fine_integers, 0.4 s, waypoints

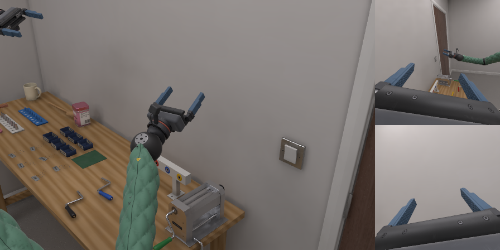R 742 -309 529, 87 19 46, 17 -98 8, 110. L 562 324 661, 38 -92 -7, -87 -33 -36, 110. Camera 25 -1072 960, 62 64 -45, 72 -69 0
74173,-30911,52901,-15631,-2418,-25928,11000,56175,32380,66069,14087,-13799,16868,11000

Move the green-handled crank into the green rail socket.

71821,-29373,37571,-22251,-1481,-24639,11000,56170,32392,66059,14083,-13808,16875,11000
